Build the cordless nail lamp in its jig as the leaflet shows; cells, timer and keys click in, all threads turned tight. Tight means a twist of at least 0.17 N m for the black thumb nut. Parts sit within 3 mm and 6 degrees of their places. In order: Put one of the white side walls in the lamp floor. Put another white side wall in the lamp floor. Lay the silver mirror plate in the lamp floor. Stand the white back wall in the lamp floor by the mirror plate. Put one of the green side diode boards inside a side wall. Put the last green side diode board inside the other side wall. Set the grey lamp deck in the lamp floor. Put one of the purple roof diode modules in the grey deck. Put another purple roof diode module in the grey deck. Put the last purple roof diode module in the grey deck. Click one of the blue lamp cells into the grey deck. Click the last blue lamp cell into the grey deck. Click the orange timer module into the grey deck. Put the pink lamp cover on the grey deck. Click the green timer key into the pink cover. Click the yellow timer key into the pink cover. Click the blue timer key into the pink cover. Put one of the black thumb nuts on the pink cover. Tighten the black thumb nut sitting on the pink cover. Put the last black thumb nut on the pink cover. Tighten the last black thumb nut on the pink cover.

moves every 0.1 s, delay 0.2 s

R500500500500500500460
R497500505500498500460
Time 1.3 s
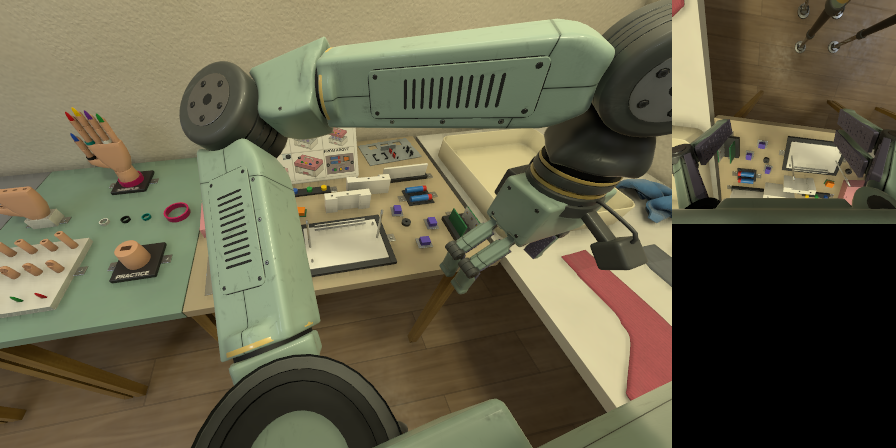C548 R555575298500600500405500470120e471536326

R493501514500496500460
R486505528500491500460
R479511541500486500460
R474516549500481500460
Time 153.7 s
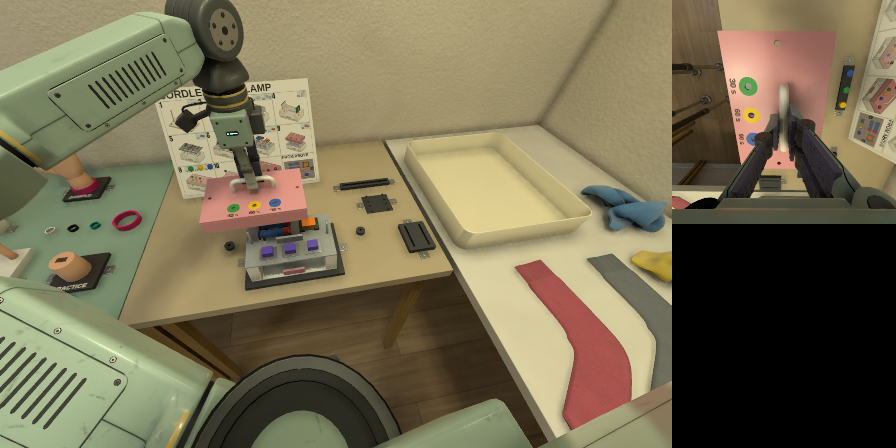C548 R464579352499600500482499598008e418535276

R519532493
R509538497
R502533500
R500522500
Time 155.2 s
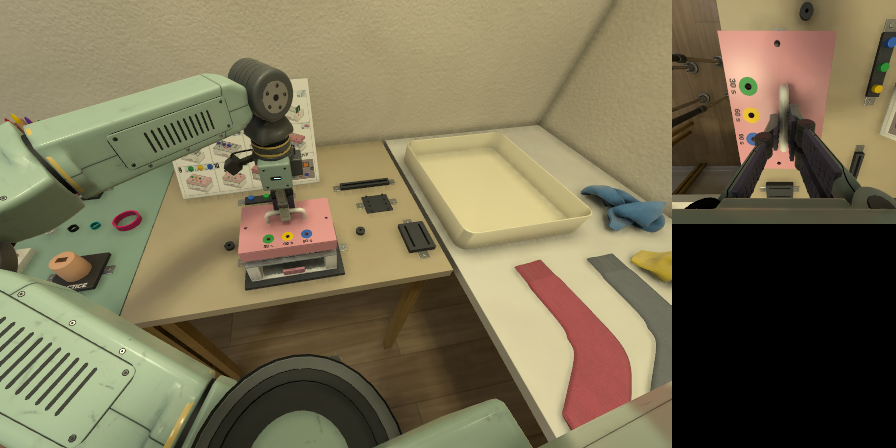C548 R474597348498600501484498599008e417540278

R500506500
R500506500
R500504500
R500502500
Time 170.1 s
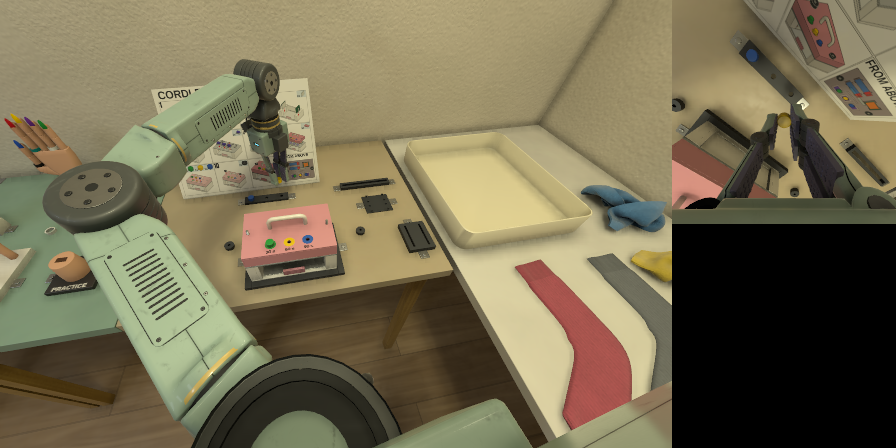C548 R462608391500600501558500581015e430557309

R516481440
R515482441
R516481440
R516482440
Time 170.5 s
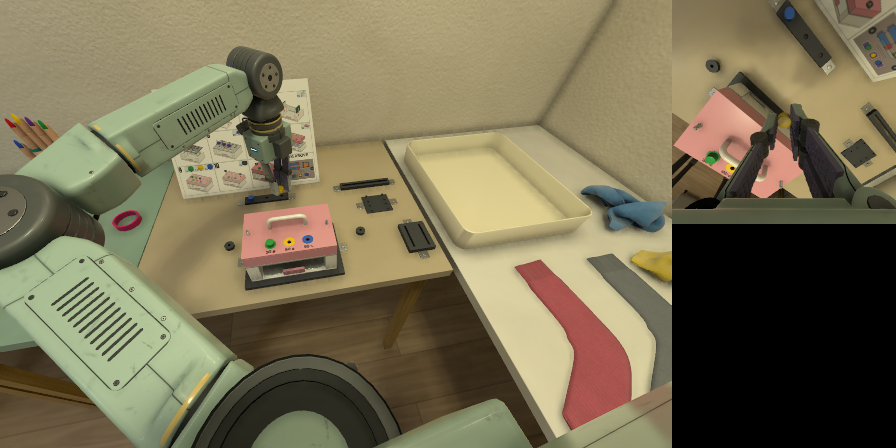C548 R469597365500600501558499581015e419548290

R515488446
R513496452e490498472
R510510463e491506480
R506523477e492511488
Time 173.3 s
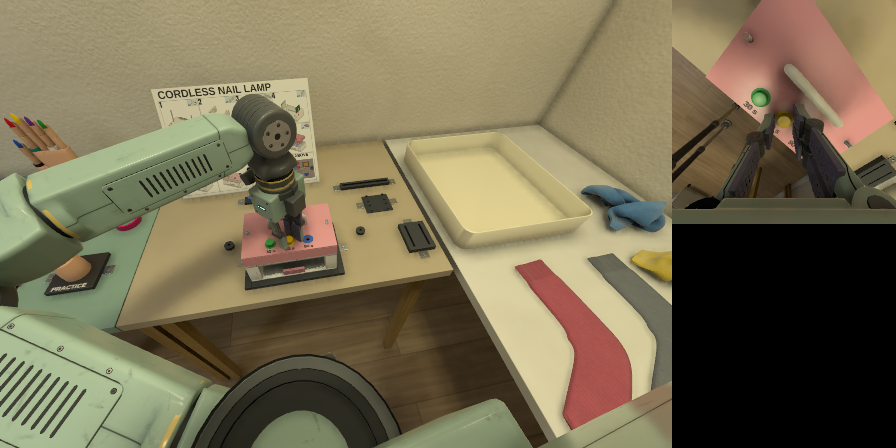C548 R476604336500600500558500582026e411550273

hold
R500489501
R499477502
R496465506
R491462513
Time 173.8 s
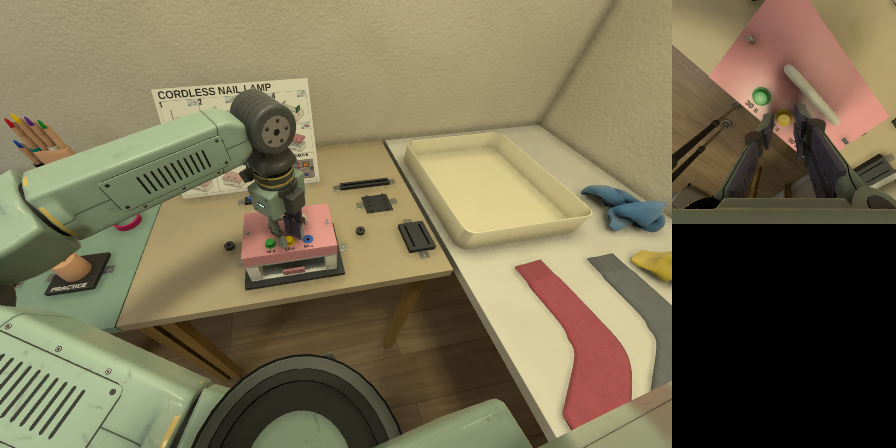C548 R476600337500600501558500582026e412548273

R484475525
R477494536e504504517
R470512545e503513522
R466521550e503517524
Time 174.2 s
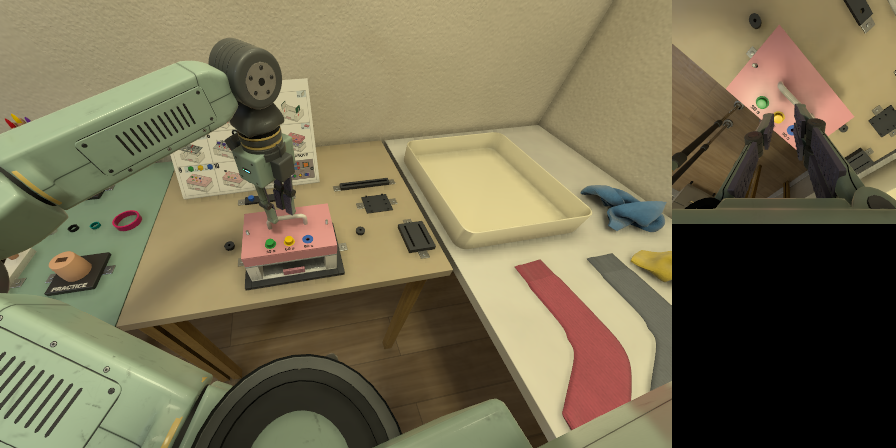C548 R470590346500600500558500582026e414544276

R465526553
R465526552
R465527553
R465527553
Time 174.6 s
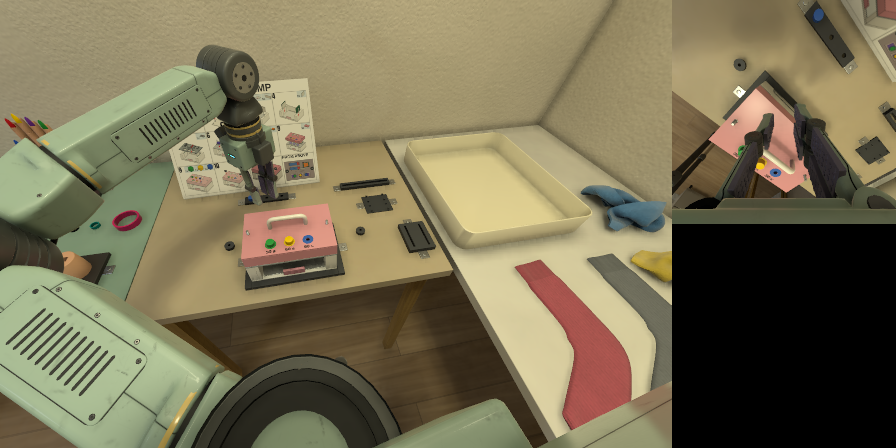C548 R456599367501600499558500582026e416551287

R465528553
R467529549
R474533539
R482535527
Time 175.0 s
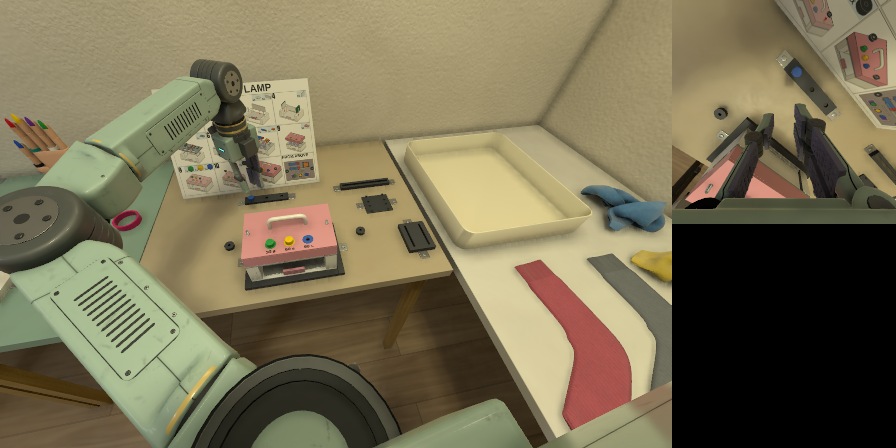C548 R444608385501600499558500582026e421556297

R491530515
R496522506
R499512501
hold
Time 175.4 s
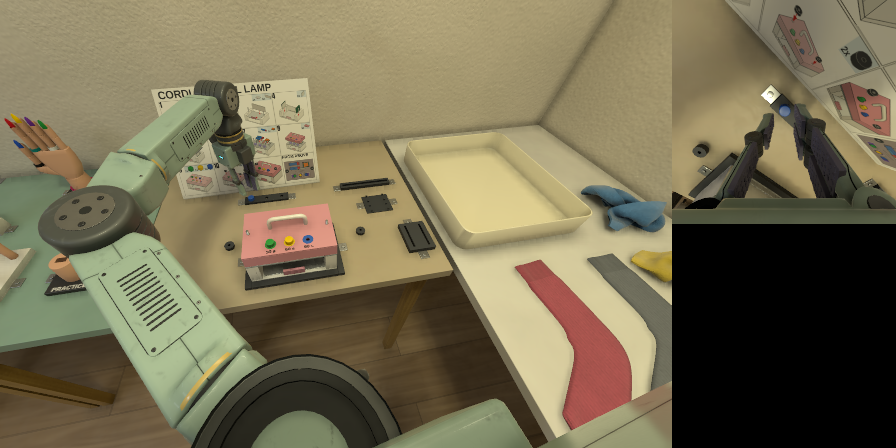C548 R438620395501600500558500582026e426563306

hold
hold
hold
R500506501
R500512501499501500500
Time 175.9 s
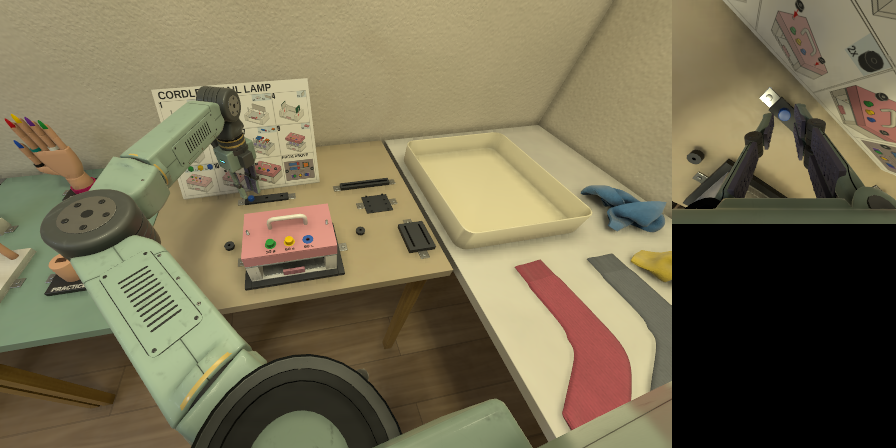C548 R438622395500600500558500582026e425565305

R501515501
R501511500500500500500
R500506500
hold
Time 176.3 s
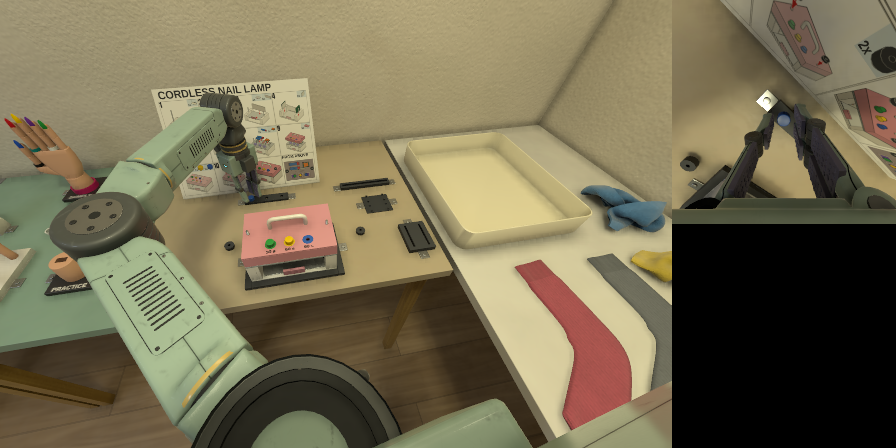C548 R438627395500600500558500581026e426567306

hold
R500500500500500500474
hold
hold
hold
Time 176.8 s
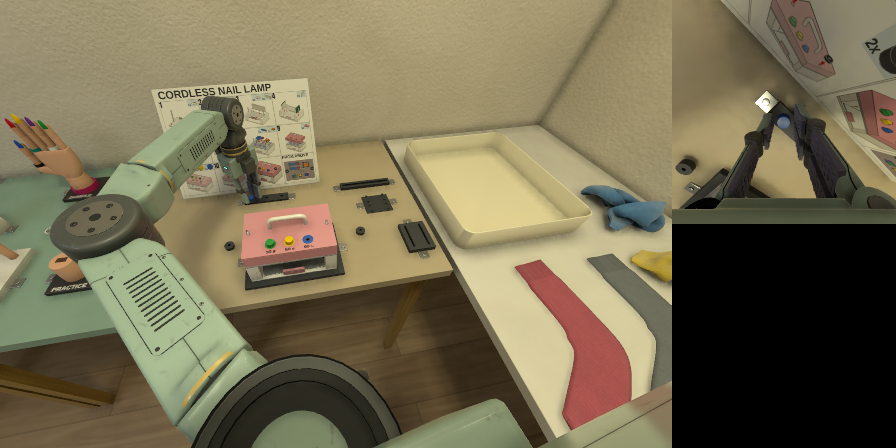C548 R438628396500600500558500581024e426567306

hold
hold
hold
hold
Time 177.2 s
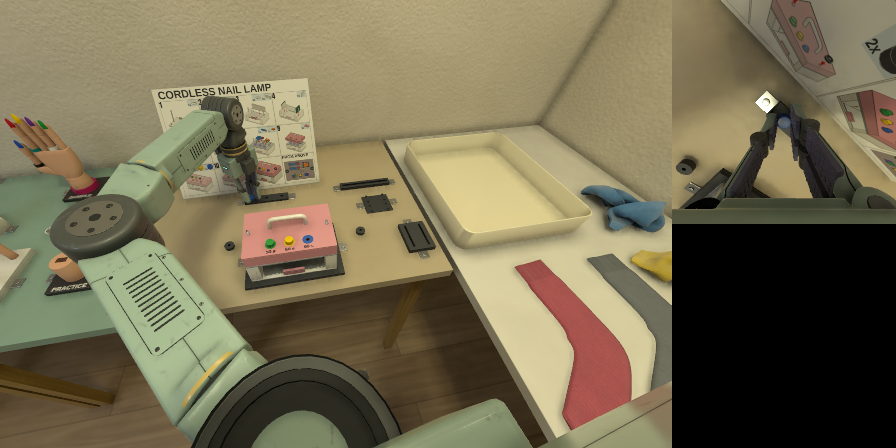C548 R438628396500600500558500581016e426567306

hold
hold
R500490500
R501478499
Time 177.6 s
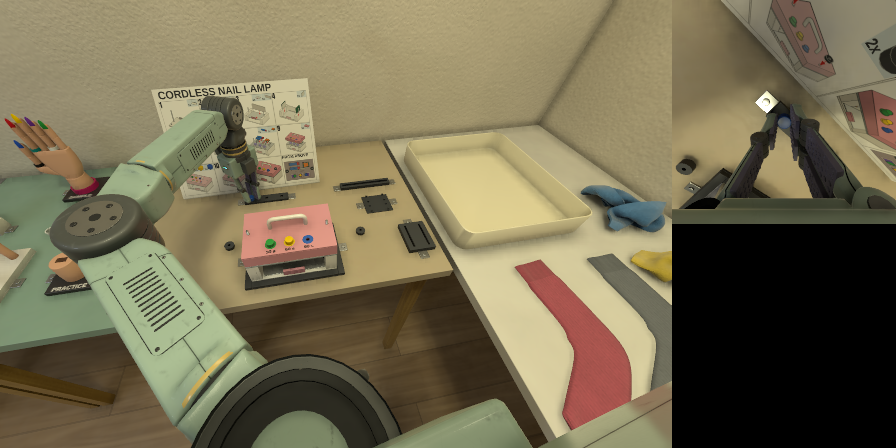C548 R438628396500600500558500581015e426567306

R504461495
R510452489
R519451478
R529459466
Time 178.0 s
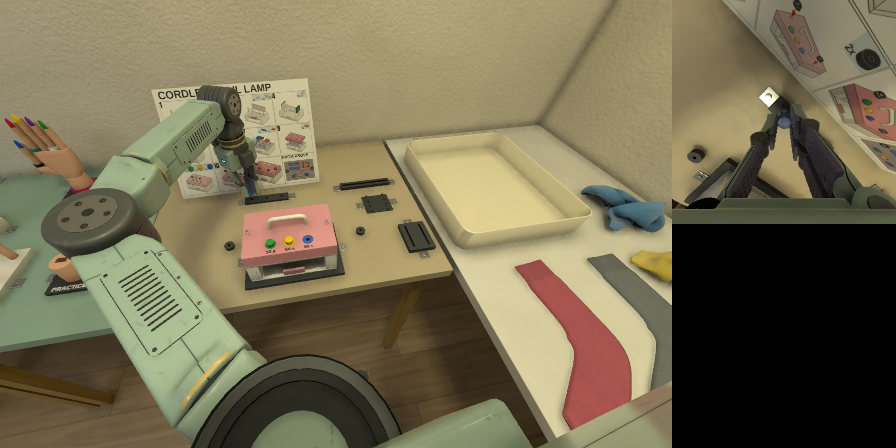C548 R439620395500600500558500581015e426563305

R535469458e486485474
R539476455
R541479453
R541480452
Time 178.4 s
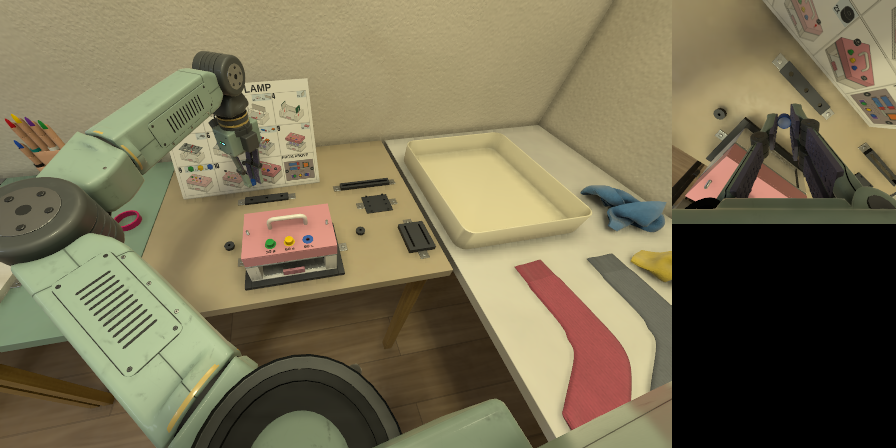C548 R451601380499600501558500581015e420553294

R541479452
R540479453
R540480454
R540482454
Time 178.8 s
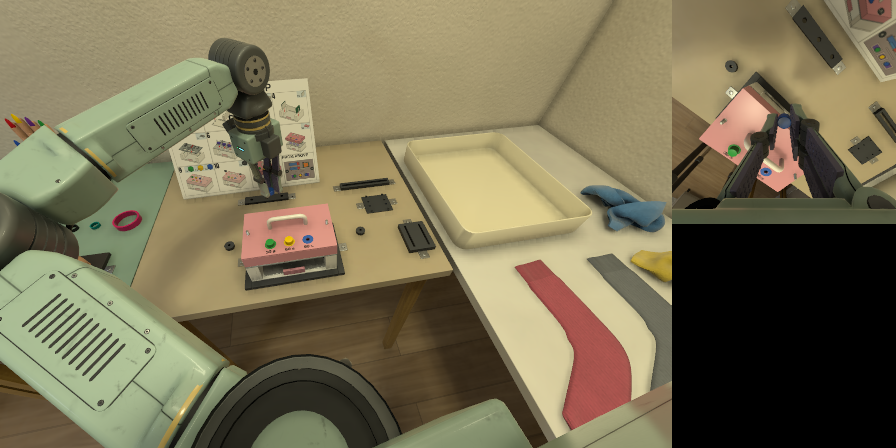C548 R467592361499600501558500581015e417546285

R535494460
R529508467e498500495
R520524477e496510500
R511534487
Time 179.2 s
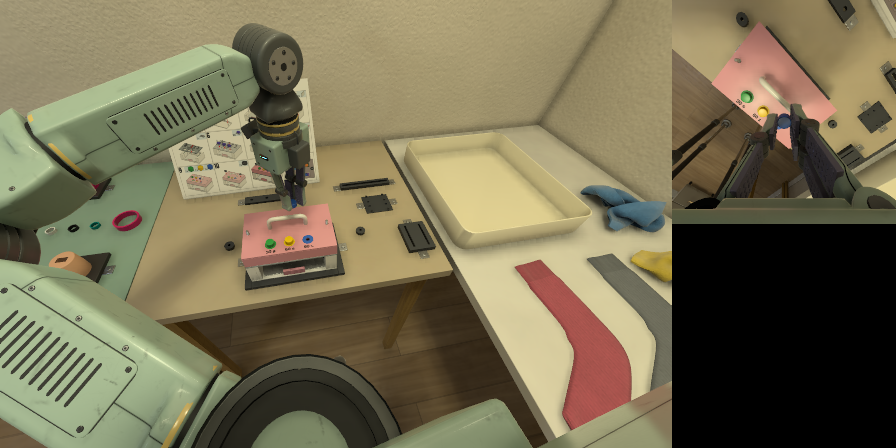C548 R482588343499600501558500581015e417541281

R505533494
R502523498
R501511500
hold
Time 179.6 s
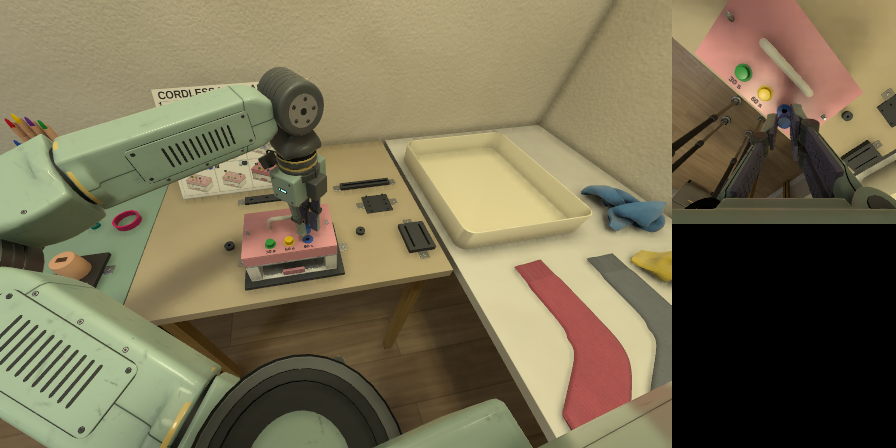C548 R486599338500600500558500581015e416546281

hold
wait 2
R499502501
R499504501
R500506500
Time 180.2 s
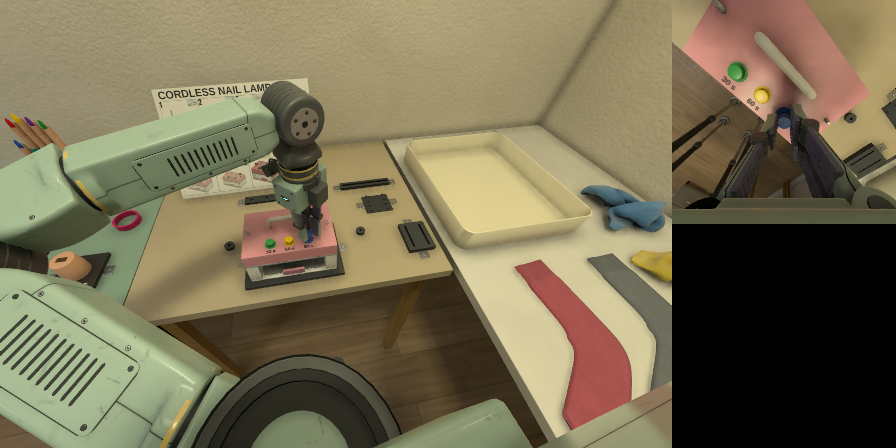C548 R486601338500600500558500581015e415546282

R500506500
R500507500
R500507500
R500507500
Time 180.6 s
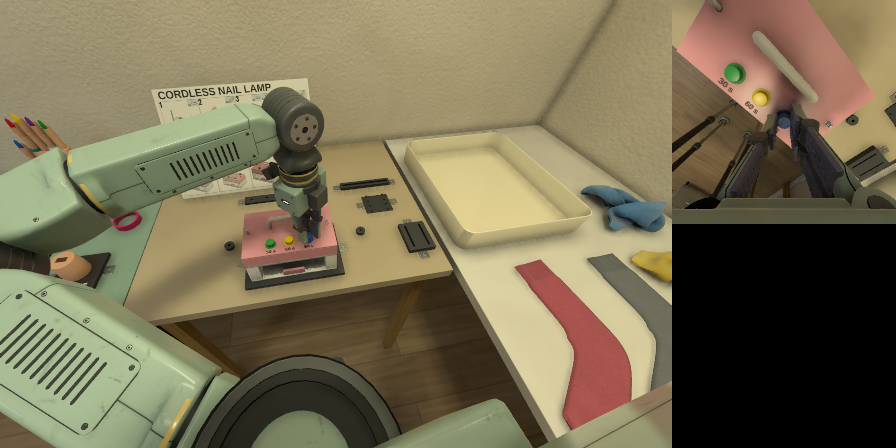C548 R486604338500600500558500581015e415547282

R500506500
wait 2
R500503500
R500501500500501500510
R500500500
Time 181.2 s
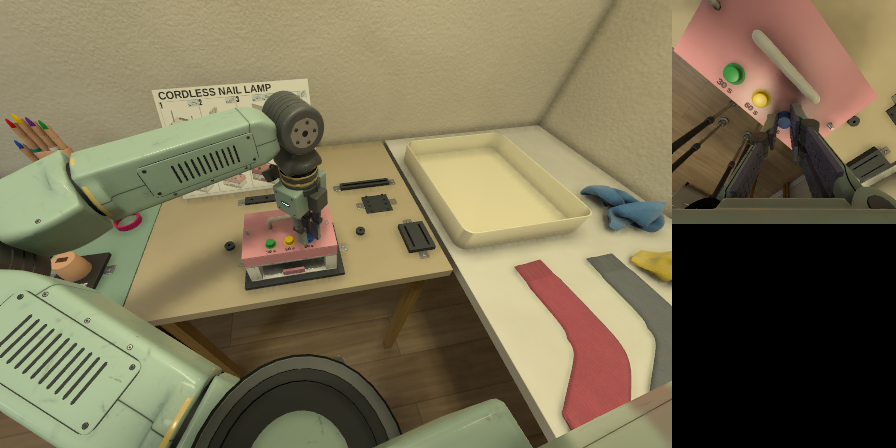C548 R486604338500600500558500581015e415548282

hold
hold
hold
hold
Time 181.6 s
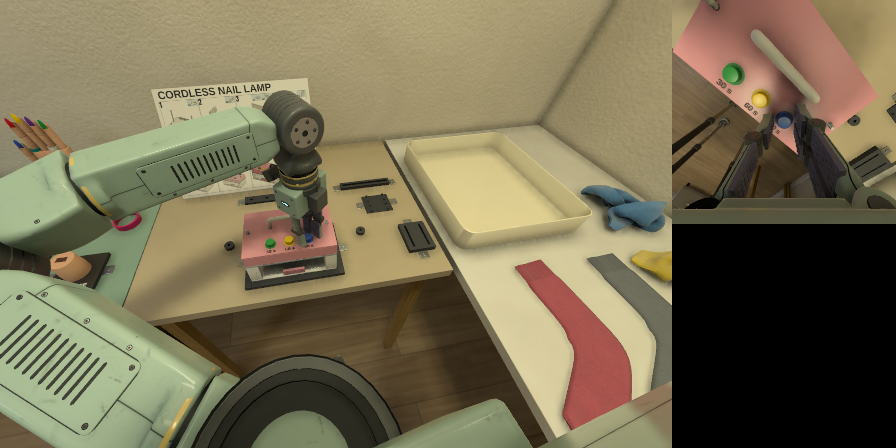C548 R486604338500600500559500581026e415548282

R500491500
R500479500500500500512
R499463501
R496453501
R488452503e504485493
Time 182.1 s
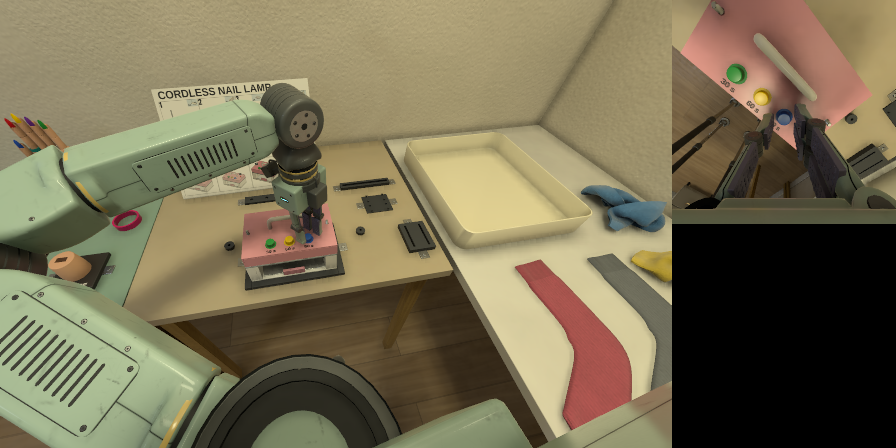C548 R486599338500600500559500581029e416544281

R478460505e500492491
R466480508499498500500e495501488
R457499510499495500500e490509484
R448514513500489500500
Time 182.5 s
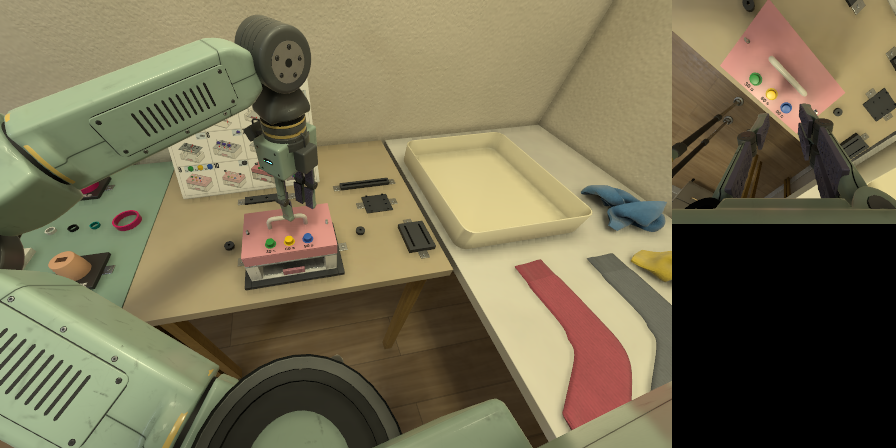C548 R479581340500600500559500581038e416540277

R443520514500483500500
R441523514500477501500
R441524514500474501500
R445529513500473501500
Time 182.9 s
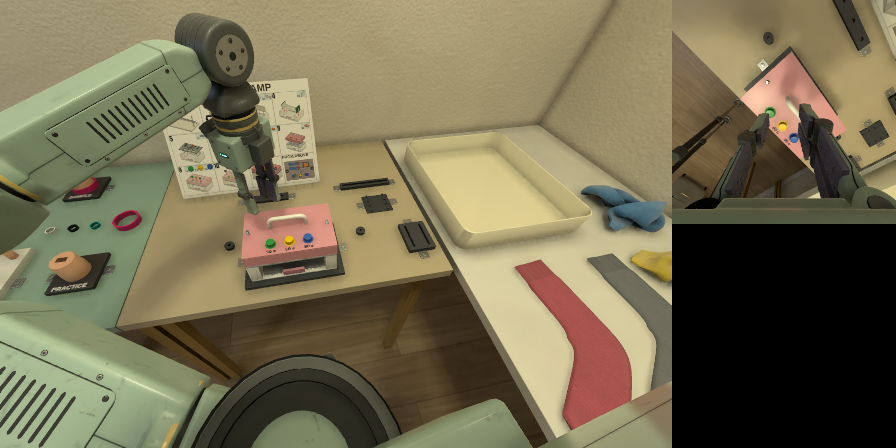C548 R458586345501600499543500590038e412545269

R451536512501473501500
R465546509501475501500e493520494
R477554506501477501500e493524497
R489553503500482500500e494524499
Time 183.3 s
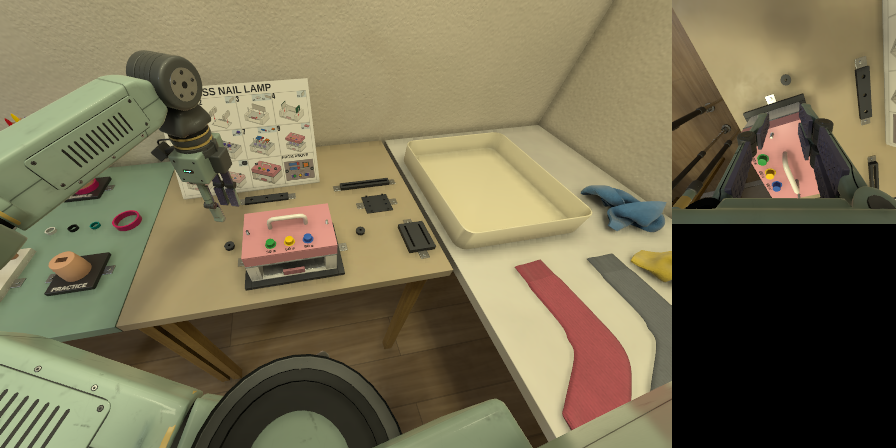C548 R437599351500600500507500600038e409551265

R496546501500488500500
R499534500501493500500
R500522500
R500511500
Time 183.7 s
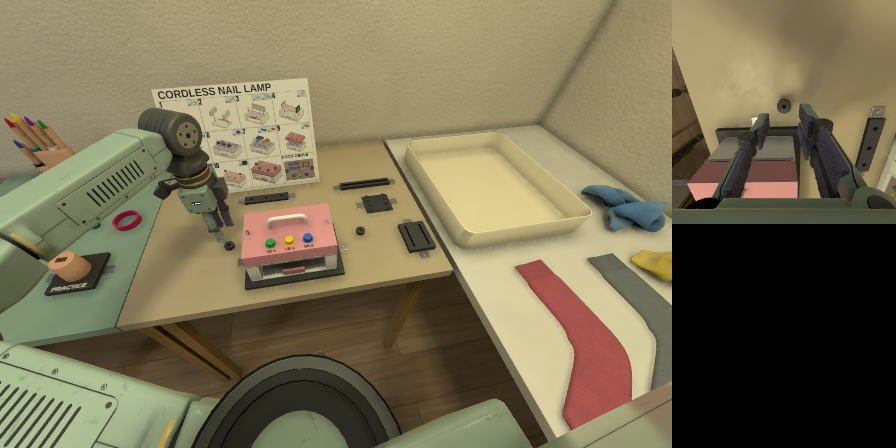C548 R433619352501600499485501599038e407560265

R501504500
hold
hold
hold
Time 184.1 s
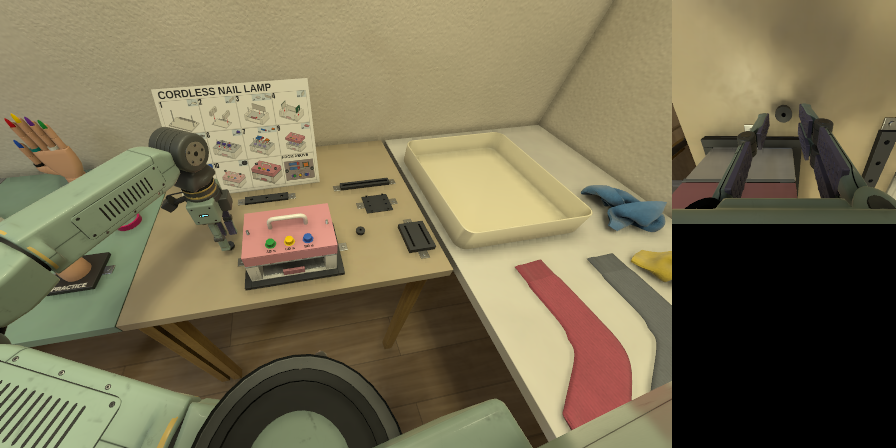C548 R433623352500600500483500599038e406561265

R500507500
R500514500
R500516500
R500512500
R500507500500500501500
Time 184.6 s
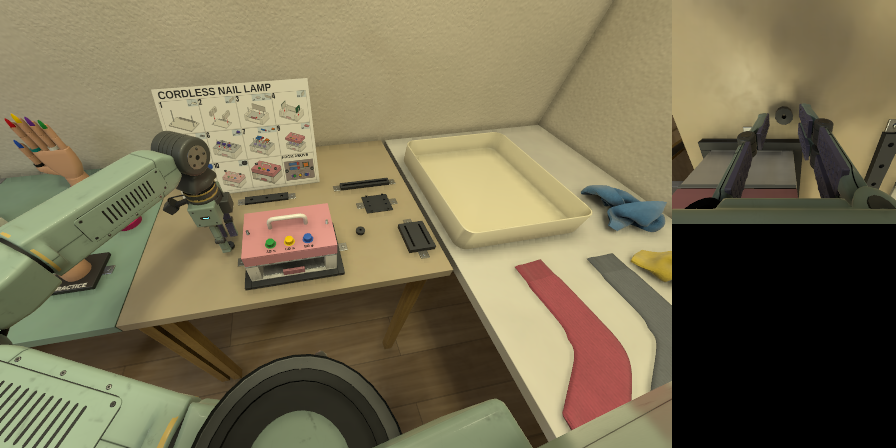C548 R433626352500600500483500599038e406562265

hold
hold
hold
R500500500500500500462
